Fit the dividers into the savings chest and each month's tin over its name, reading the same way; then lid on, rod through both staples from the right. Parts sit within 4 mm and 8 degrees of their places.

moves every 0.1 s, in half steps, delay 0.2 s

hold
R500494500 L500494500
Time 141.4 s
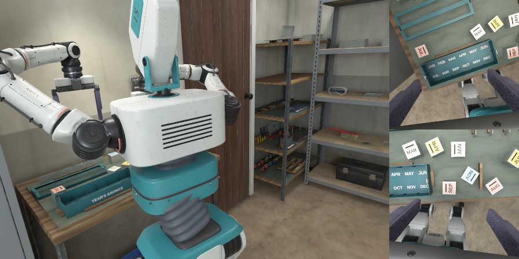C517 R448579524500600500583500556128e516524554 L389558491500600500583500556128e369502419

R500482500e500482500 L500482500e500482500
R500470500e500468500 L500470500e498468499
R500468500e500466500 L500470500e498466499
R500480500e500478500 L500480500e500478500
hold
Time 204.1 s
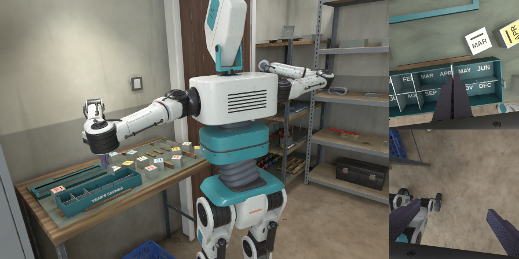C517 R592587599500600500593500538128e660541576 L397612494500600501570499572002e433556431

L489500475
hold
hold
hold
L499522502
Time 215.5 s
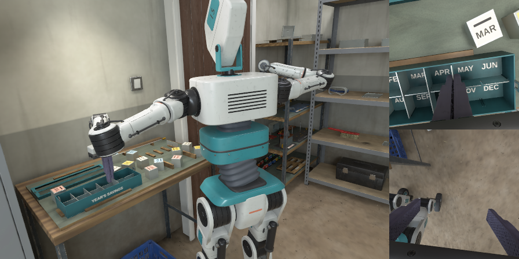C517 R592587599500600500593500538128e660541576 L404628499500600500570500572002e434556430

hold
hold
L500502500500500500512
hold
hold
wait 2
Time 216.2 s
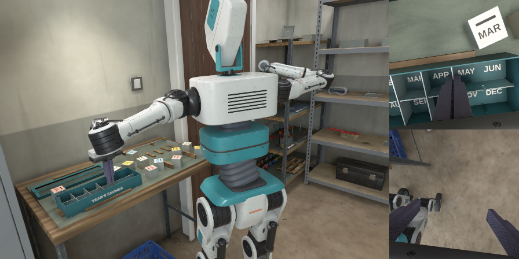C517 R592587599500600500593500538128e660541576 L404631499500600500570500572002e434556431

hold
L500490500
L500472500
L505452507e498506503
L510432522e486504513
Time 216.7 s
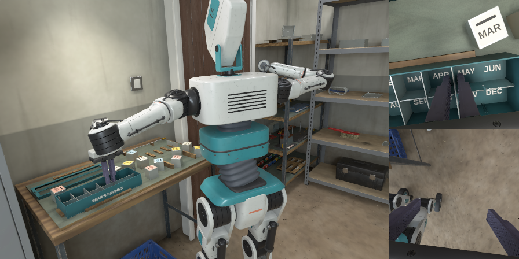C517 R592587599500600500593500538128e660541576 L404630499500600500570500572014e434556430

L520438550500500500503e463494532
L537468585e439482555
L548490610e422474584
L553498618
L553500620
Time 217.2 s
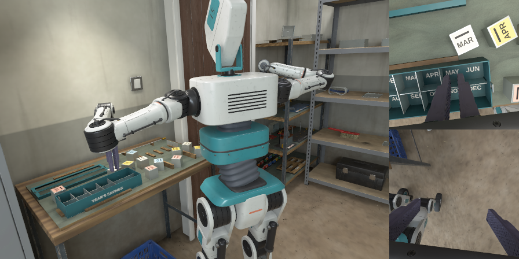C517 R592587599500600500593500538128e660541576 L410617513500600500570500572015e421553442

L553502620
L552502622
L554502623
L554500623
L552500622
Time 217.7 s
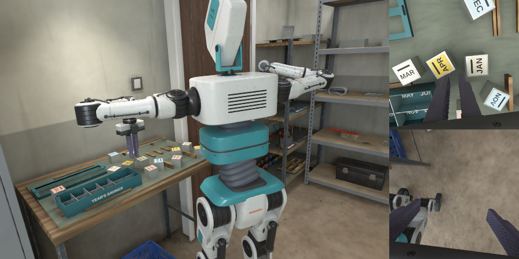C517 R592587599500600500593500538128e660540576 L424617546499600499570501572017e406541479

L552500622e512474633
L551500624e526478632
L551500624e535488624
L553500625e548494622
L553500625
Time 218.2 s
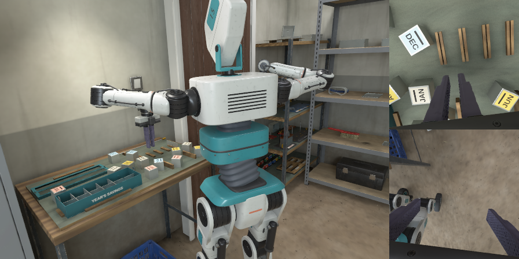C517 R592587599500600500593500538128e660541576 L440617583500600499570501572017e410535517

L551502624
L549502616
L545504606
L533512583
L515524546
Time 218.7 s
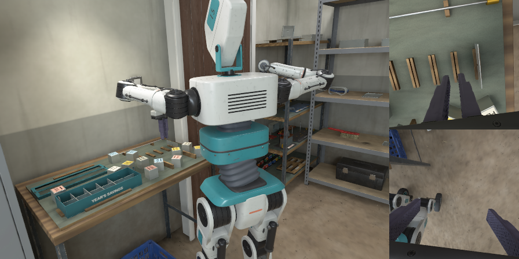C517 R592587599500600500593500538128e660541576 L454618615500600499570501572017e429537546

L502524520
hold
hold
hold
hold
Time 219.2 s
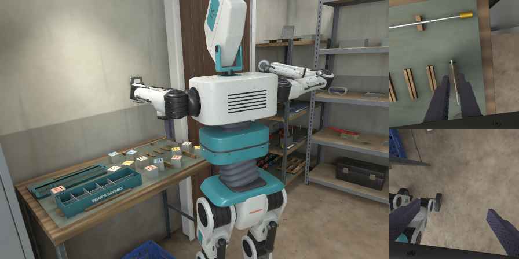C517 R592587599500600500592500538128e660541576 L457622621500600500570500572017e434541551

L500502500
L500512500
L500530500e504510505
L500544500e506516506
L498546499
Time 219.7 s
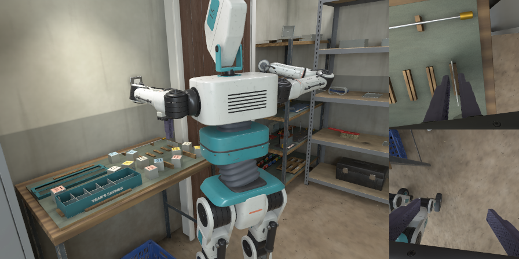C517 R592587599500600500593500538128e660541576 L457626621500600500570500572017e435542551

L498536499
L500516500
hold
L500500500
L500500500500500500483
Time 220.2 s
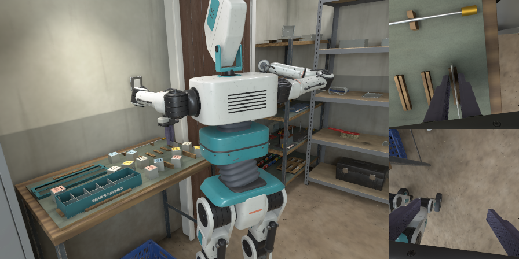C517 R592587599500600500593500538128e660541576 L457632621500600500570500572017e435545552

L500500500
hold
hold
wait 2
L500482500
L498458499
